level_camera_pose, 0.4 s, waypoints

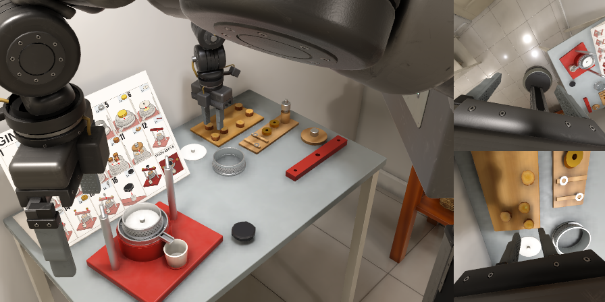R -59 837 1224, 1 100 0, 80 -1 -60, 37. L -168 391 391, 0 100 0, 1 0 100, 110. Base. Camera 909, -2 61 79, 100 2 0
R485709556501600500580499440037 L458598348500600500501500600110 B500500500

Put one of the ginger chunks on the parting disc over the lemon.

R485721556500600500580500439037
